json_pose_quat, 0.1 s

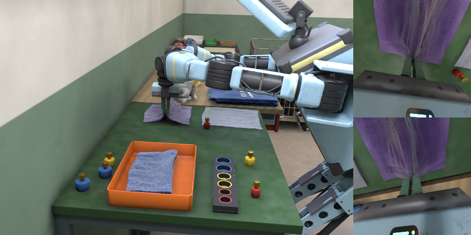R 644 -250 53, 2 8 -100, 100 5 2, 6. L 631 -28 53, 0 -7 -100, -100 -6 0, 6. Base. Camera 374 1363 530, 14 -93 -33, -99 -16 2
{"right": {"position": [0.644, -0.250, 0.053], "rotation": [0.022, -0.687, -0.726, -0.034], "gripper": 0.006}, "left": {"position": [0.631, -0.028, 0.053], "rotation": [0.025, 0.728, -0.684, 0.026], "gripper": 0.006}, "base": [0.000, 0.000, 0.000]}

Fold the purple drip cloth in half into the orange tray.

{"right": {"position": [0.643, -0.250, 0.082], "rotation": [0.008, -0.687, -0.725, -0.047], "gripper": 0.007}, "left": {"position": [0.631, -0.028, 0.082], "rotation": [0.008, 0.726, -0.687, 0.038], "gripper": 0.007}}
